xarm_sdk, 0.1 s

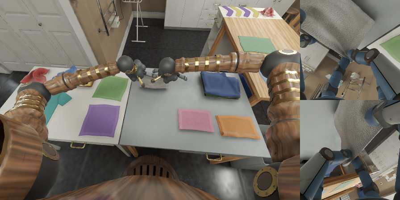R 723 -77 1020, 57 -14 -81, 79 -19 58, 1, tips 0 -7 177, 115 0 177, 2 13 179, -115 0 177. L 723 127 1019, 57 -14 -81, -79 19 -59, 1, tips 0 6 178, 116 0 177, -2 -15 180, -116 0 177. Base. Head 5 58. Camera 107 7 1672, 52 5 -85, 9 -100 0
right.set_servo_cartesian([723.1, -77.3, 1020.3, 144.2, 0.1, 76.4])
right.set_gripper_position(4)
right.move_thumb(0.0, -7.1, 177.3)
right.move_index(115.1, -0.3, 177.3)
right.move_middle(1.9, 13.3, 178.7)
right.move_ring(-115.2, 0.0, 176.7)
left.set_servo_cartesian([722.9, 126.7, 1019.5, -143.9, -0.4, -103.5])
left.set_gripper_position(6)
left.move_thumb(0.0, 6.3, 177.7)
left.move_index(116.3, -0.4, 176.7)
left.move_middle(-2.0, -14.7, 179.7)
left.move_ring(-115.6, 0.0, 176.8)
base.move(0.0, 0.0, 0.0)
head.move(5.0, 58.0)

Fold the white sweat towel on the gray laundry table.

right.set_servo_cartesian([702.0, -76.7, 1001.5, 144.4, 0.2, 76.4])
right.set_gripper_position(0)
right.move_thumb(0.0, 21.8, 154.9)
right.move_index(115.9, -0.3, 176.6)
right.move_middle(0.2, -31.1, 141.8)
right.move_ring(-115.3, 0.0, 176.6)
left.set_servo_cartesian([701.8, 127.3, 1000.6, -144.1, -0.3, -103.5])
left.set_gripper_position(0)
left.move_thumb(0.0, -23.7, 154.3)
left.move_index(115.9, -0.3, 176.8)
left.move_middle(-0.2, 31.8, 140.7)
left.move_ring(-116.1, 0.0, 176.9)
base.move(0.0, 0.1, 0.0)
head.move(4.9, 58.0)
